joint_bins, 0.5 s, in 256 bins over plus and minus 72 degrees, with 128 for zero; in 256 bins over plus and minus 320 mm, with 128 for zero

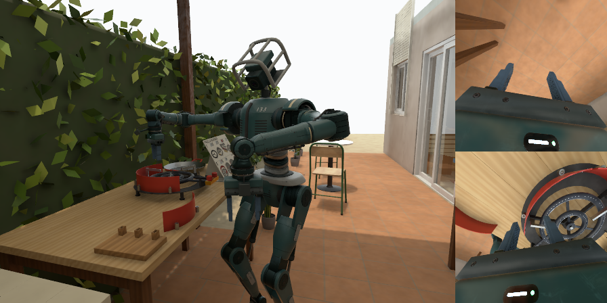R joints 85 69 -78 102 -90 97 39, 439 -364 232, 0 0 -100, -9 -100 0, 50. L joints 90 56 -100 87 -89 81 -98, 503 339 146, -1 0 -100, -78 62 1, 70. Torso joints 434. Base. Camera 1038 911 471, -63 -76 -16, -76 64 -3

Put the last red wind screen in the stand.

128 128 128 128 129 128 125 116 128 128 128 128 128 128 128 161 128 128 127 127
